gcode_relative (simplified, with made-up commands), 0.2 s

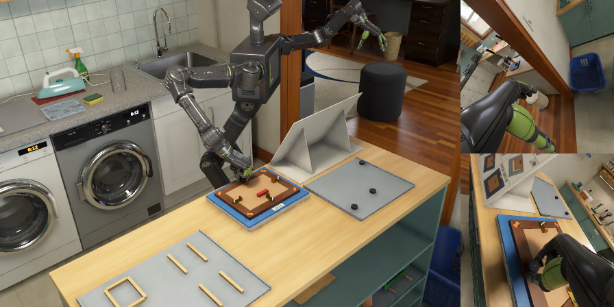R 112 -547 59, 0 0 -100, 98 22 0, 7, tips 12 30 124, 15 62 125, 7 44 67, -10 40 59, -21 40 54. L 507 338 331, 0 0 -100, -100 0 0, 96, tips 15 12 123, 21 -106 124, 4 -106 125, -13 -107 122, -28 -104 102. Base. Camera 629 -1969 1061, -32 80 -50, 94 34 -6

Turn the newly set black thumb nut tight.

T1 G91 G1 X0.1 Y-0.8 Z-0.3 A0.0 B0.0 C-4.1 S0.0
T1 M100 (thumb) 0.4 1.1 -0.6
T1 M100 (index) 0.4 -1.8 -1.1
T1 M100 (middle) 0.0 0.0 -0.9
T1 M100 (ring) 0.1 0.9 -1.1
T1 M100 (little) -0.3 0.9 -1.3
T2 G91 G1 X0.1 Y-0.3 Z0.0
